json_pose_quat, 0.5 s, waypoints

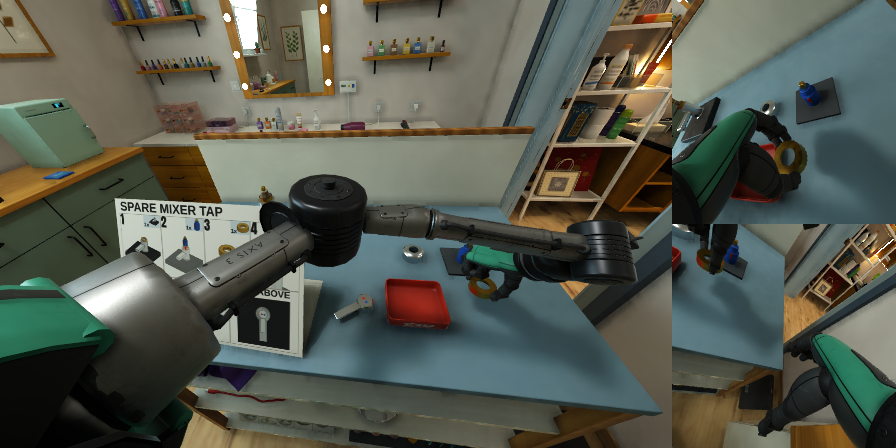R 380 -309 122, -1 -1 -100, 100 0 -1, 96, tips 15 -12 123, 21 106 124, 4 106 125, -13 107 122, -28 104 102. L 542 -84 86, -1 0 -100, -73 -68 0, 41, tips 15 -17 124, 24 -73 125, 6 -73 125, -10 -42 56, -22 -42 51. Base. Head 27 32. Camera 150 40 490, 69 38 -61, 45 -89 -5
{"right": {"position": [0.380, -0.309, 0.122], "rotation": [0.000, -0.709, -0.705, 0.005], "gripper": 0.096, "thumb": [0.015, -0.012, 0.123], "index": [0.021, 0.106, 0.124], "middle": [0.004, 0.106, 0.125], "ring": [-0.013, 0.107, 0.122], "little": [-0.028, 0.104, 0.102]}, "left": {"position": [0.542, -0.084, 0.086], "rotation": [0.000, -0.918, 0.397, 0.005], "gripper": 0.041, "thumb": [0.015, -0.017, 0.124], "index": [0.024, -0.073, 0.125], "middle": [0.006, -0.073, 0.125], "ring": [-0.010, -0.042, 0.056], "little": [-0.022, -0.042, 0.051]}, "base": [0.000, 0.000, 0.000], "head": [0.471, 0.559]}

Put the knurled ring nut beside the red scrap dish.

{"right": {"position": [0.380, -0.308, 0.124], "rotation": [0.000, -0.707, -0.707, 0.000]}, "left": {"position": [0.542, -0.083, 0.021], "rotation": [0.000, -0.912, 0.409, 0.005], "gripper": 0.027, "thumb": [0.017, -0.039, 0.119], "index": [0.023, -0.063, 0.123], "middle": [0.006, -0.063, 0.122], "ring": [-0.010, -0.042, 0.057], "little": [-0.021, -0.041, 0.051]}, "head": [0.465, 0.559]}
